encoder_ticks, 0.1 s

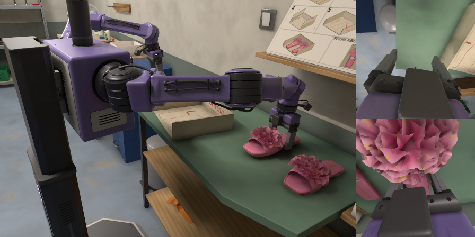R joints 99 48 65 66 -51 -89 -129, 607 -392 847, 1 -1 -100, 17 99 -1, 72. L joints 139 61 43 113 -51 -85 57, 495 287 966, 17 -3 -98, -18 -98 0, 94. Torso joints 699. Base. Camera -194 -826 1335, 54 72 -44, 81 -59 2
3170,2596,2786,2796,1468,1030,578,72,3628,2742,2539,3333,1463,1080,2692,94,699,0,0,2048

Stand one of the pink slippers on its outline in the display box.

3304,2729,2706,3074,1448,1022,966,64,3629,2743,2539,3334,1462,1079,2692,94,699,0,0,2048
